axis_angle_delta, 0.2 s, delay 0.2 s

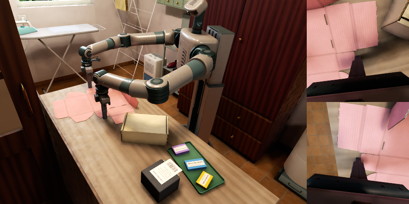R 772 -115 13, 0 1 -100, -25 97 1, 0. L 673 266 12, 0 1 -100, -25 97 1, 0. Base. Camera 636 1254 767, -21 -81 -55, -98 21 6

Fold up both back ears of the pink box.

right position: -0.4 1.6 2.9; rotation: 0.97 0.24 0.01 17.8; gripper: 0.0
left position: 0.1 -0.5 -0.1; rotation: -0.89 -0.41 -0.18 0.7
base: 0.0 0.0 0.0
